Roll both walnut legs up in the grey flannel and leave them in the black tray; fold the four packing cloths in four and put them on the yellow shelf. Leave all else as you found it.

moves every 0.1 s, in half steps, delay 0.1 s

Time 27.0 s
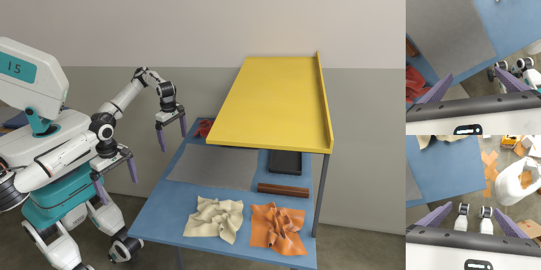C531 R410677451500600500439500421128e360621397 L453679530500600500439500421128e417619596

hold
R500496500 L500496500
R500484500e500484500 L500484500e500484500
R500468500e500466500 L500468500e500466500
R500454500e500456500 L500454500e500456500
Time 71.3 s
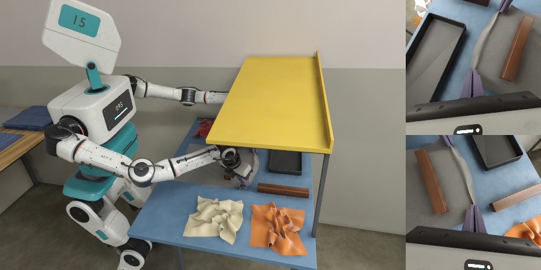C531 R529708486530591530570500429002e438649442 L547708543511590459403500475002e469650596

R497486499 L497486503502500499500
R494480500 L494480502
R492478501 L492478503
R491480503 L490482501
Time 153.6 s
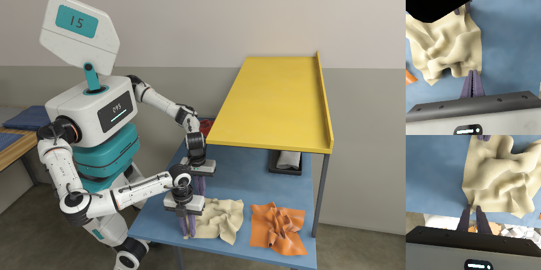C531 R472709426501600500596499474018e402641398 L482704468500600500403500526002e469651541

hold
R500508500501500502494
hold
R498506501500500500500
hold
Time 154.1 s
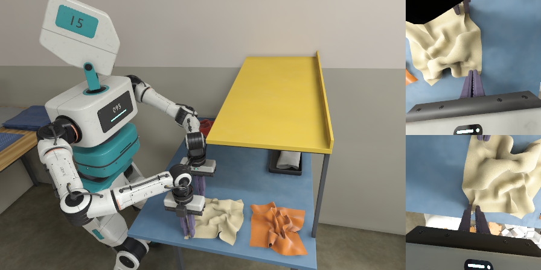C531 R472709426500600500596500474013e402641398 L482704468500600500403500526002e469651541

R500508500500500500494
R500508500500500500494
hold
hold
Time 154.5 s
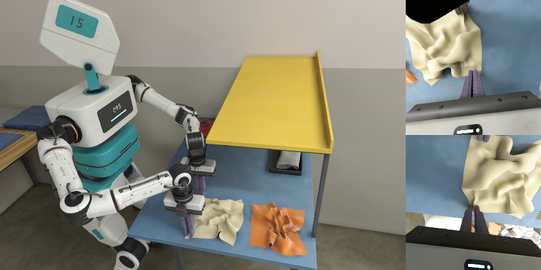C531 R472709426501600500596499474005e402641398 L482704468500600500403500526002e469651541

R497508499501500502495
hold
hold
hold
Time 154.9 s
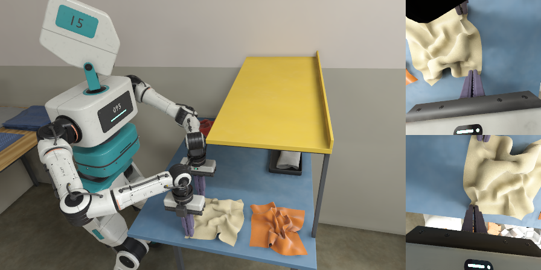C531 R472709426501600500596499474003e402641398 L483704468500600500403500526002e469651541

hold
R496510499
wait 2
R497508499
R496506499 L502500499
R496500499499500503500
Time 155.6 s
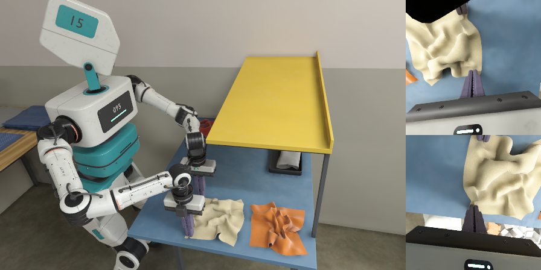C531 R472709426501600500596499474002e402641398 L483704468500600500403500526002e469651541

R496494499 L502498499
R498486501 L502498499
R498480501 L503496501
R497476503 L499492504499500498500
